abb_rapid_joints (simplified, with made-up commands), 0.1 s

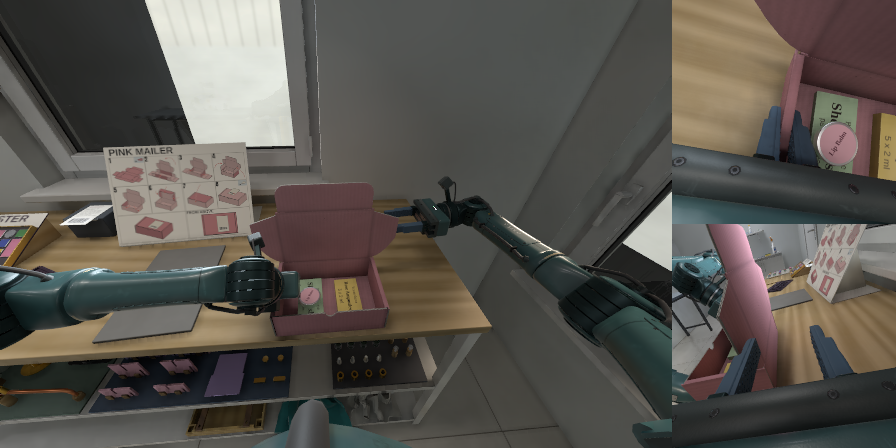R joints 59 40 -51 54 -34 83 -90, 571 -192 884, 1 100 -9, 100 -1 -1, 56. L joints 76 35 -92 122 -141 86 89, 462 91 785, 59 -1 -81, -1 -100 0, 9. Torso joints 259. Base. Camera 117 -8 1204, 81 -7 -58, -9 -100 0
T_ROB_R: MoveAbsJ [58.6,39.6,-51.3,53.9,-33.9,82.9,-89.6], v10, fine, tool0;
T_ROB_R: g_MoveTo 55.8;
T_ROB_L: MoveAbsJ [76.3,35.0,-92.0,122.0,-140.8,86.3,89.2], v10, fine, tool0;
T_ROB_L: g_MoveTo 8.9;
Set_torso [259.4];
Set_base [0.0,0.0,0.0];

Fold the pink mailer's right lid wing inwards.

T_ROB_R: MoveAbsJ [58.7,39.1,-51.4,54.0,-34.2,82.2,-89.5], v80, fine, tool0;
T_ROB_L: MoveAbsJ [76.3,35.0,-92.0,122.0,-140.7,86.4,89.2], v10, fine, tool0;
T_ROB_L: g_MoveTo 0.4;
Set_base [-0.1,0.0,0.0];
